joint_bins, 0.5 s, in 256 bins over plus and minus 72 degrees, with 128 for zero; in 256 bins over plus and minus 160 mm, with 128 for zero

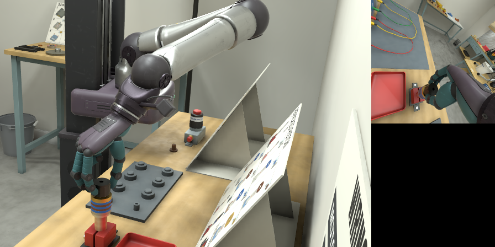R joints 22 67 -79 104 57 39 22, 118 -500 138, 2 -1 -100, -72 -69 -1, 27, tips 15 23 124, 24 64 126, 7 66 125, -10 43 56, -22 42 51. Torso joints 751. Base. Camera 355 -1195 536, -11 93 -34, 99 15 8

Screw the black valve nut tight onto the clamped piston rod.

151 146 117 84 117 205 226 32 129 128 128 128 128 128 128 128 128 128 128 128 128 128 128 128 128 128 128
